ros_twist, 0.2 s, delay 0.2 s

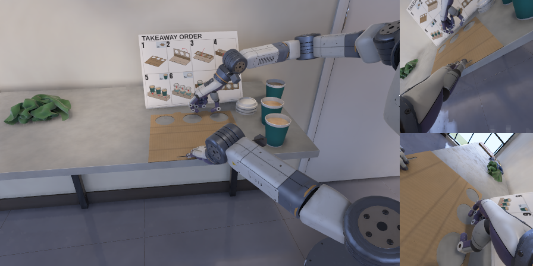R 603 -386 783, 2 0 -100, 99 11 2, 29, tips 16 17 107, 16 77 107, 6 44 74, -10 40 66, -21 39 59. L 591 -65 743, 2 -4 -100, -28 96 -4, 31, tips 56 -104 75, 27 -144 97, 4 -155 100, -18 -144 98, -39 -121 88. Base. Camera 640 563 1279, -2 -85 -52, -100 2 0

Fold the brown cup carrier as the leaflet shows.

right_twist: {linear: {x: -0.004, y: -0.005, z: -0.071}, angular: {x: 0.00, y: 0.00, z: 0.00}}
right_gripper: {position: 0.029}
right_thumb: {thumb_x: 0.000, thumb_y: 0.000, thumb_z: 0.000}
right_index: {index_x: 0.000, index_y: 0.000, index_z: 0.000}
right_middle: {middle_x: 0.000, middle_y: 0.000, middle_z: 0.000}
right_ring: {ring_x: 0.000, ring_y: 0.000, ring_z: 0.000}
right_little: {little_x: 0.000, little_y: 0.000, little_z: 0.000}
left_twist: {linear: {x: 0.000, y: 0.000, z: 0.000}, angular: {x: 0.00, y: 0.00, z: 0.00}}
left_gripper: {position: 0.015}
left_thumb: {thumb_x: 0.000, thumb_y: 0.000, thumb_z: 0.000}
left_index: {index_x: 0.000, index_y: 0.000, index_z: 0.000}
left_middle: {middle_x: -0.001, middle_y: 0.002, middle_z: 0.005}
left_ring: {ring_x: 0.000, ring_y: 0.000, ring_z: 0.000}
left_little: {little_x: 0.000, little_y: 0.000, little_z: 0.000}
cmd_vel: {linear: {x: 0.000, y: 0.000}, angular: {z: 0.00}}
